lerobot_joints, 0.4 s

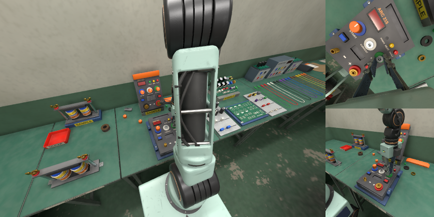R joints 3 20 -20 129 13 34 77, 369 -130 94, 0 1 -100, 94 -35 -1, 24. Torso joints 324. Base. Camera -5 105 681, 64 -26 -72, -37 -93 0
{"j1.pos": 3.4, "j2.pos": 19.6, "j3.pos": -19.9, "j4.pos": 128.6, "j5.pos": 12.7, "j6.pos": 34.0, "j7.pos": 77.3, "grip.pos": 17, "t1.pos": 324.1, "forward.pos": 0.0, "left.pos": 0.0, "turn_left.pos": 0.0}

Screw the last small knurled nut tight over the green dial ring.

{"j1.pos": -5.9, "j2.pos": 21.3, "j3.pos": -30.3, "j4.pos": 128.6, "j5.pos": 18.3, "j6.pos": 34.7, "j7.pos": 123.5, "grip.pos": 11, "t1.pos": 323.9, "forward.pos": -0.2, "left.pos": 0.1, "turn_left.pos": 0.0}
